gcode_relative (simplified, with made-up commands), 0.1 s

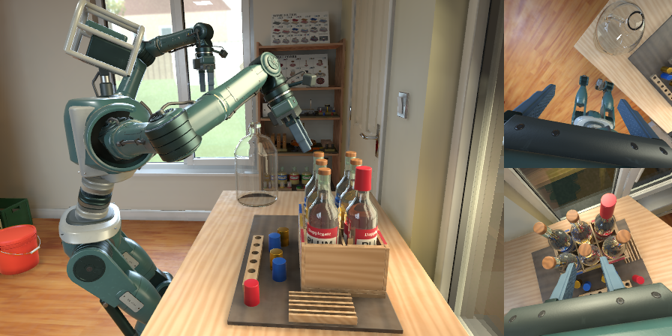R 464 -458 340, 39 -28 -88, -59 -81 0, 42. L 388 152 460, 0 0 -100, 0 -100 0, 110. Base. Camera 30 -1167 509, 36 89 -26, 92 -38 -3

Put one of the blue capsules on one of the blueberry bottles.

T1 G91 G1 X-8.7 Y17.4 Z-14.6 A0.0 B0.0 C2.6 S42.4
